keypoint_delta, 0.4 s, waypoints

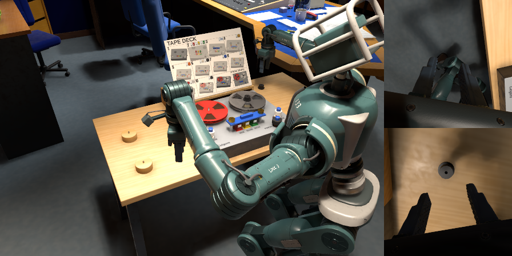R 392 716 1542, 1 100 0, 67 0 75, 52. L -48 586 678, -1 100 1, 7 -1 100, 32. Base. Camera 838, -1 59 81, 100 2 0

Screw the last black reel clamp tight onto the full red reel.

R500500500501500501501501501 L500500501500500499500500499 B499498508
